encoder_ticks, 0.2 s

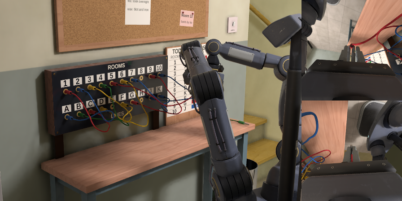R joints -15 17 25 72 -11 99 -65, 386 -58 201, -5 22 -97, -97 -25 0, 5. L joints -34 12 8 77 -1 81 -35, 376 -19 231, 12 -46 -88, 97 25 0, 24. Torso joints 255. Base. Camera -703 1314 630, 70 -67 -24, -69 -72 0
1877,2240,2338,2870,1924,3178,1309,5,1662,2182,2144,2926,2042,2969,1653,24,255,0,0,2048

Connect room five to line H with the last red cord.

1877,2240,2338,2870,1925,3178,1309,0,1665,2180,2144,2946,2043,2952,1650,24,255,0,0,2048
